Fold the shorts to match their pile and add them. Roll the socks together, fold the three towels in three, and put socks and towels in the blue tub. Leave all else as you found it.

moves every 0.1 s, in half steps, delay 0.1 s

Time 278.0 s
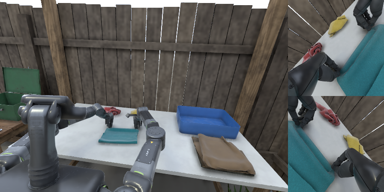C520 R485656485500600500468500595000t514547622i522545624m507548625r487547622l473549609e514605387 L431655486500600500462500408000t514461625i521449626m504448627r487453622l472451609e368608404

R502484490 L498486490
R501476487 L496476488
R499470487 L498470488
R499470487 L498470488
R499476491 L499476491
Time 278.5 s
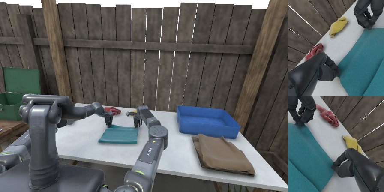C520 R485650483501600500469500595000t514547622i522545624m507549626r487547622l473549609e518602385 L430650484500600500462500408000t513457624i520453624m504448626r487453622l472451609e366605404

R499482493 L500482494t505473487
Rt505524487i497487493m497493495r500502500l500501500
Ri497489494r500503500l500504500
Rt504519490i498491495m498494496r500503500 L499498497
Rt504516491i499493496m500495497
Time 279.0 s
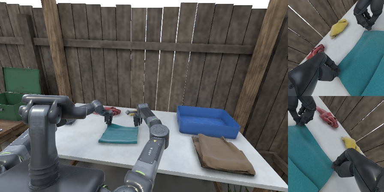C520 R485648482500600500468500595000t514549621i523545624m503550625r487550622l473552609e518601385 L430648483500600500462500408000t513457624i521453624m504448626r487453622l472451609e365604404

Rt502507496i498498499m500497499
Rt500502498i498501501m500500499r500503500l499503500
R498500499t499486502i499512503m499512502r500508500l498511501
R497500503502502501500t499469504i501526503m500525502r500525500l499523501
R496502505t500467504i501532502m499524502r500521500l501524500
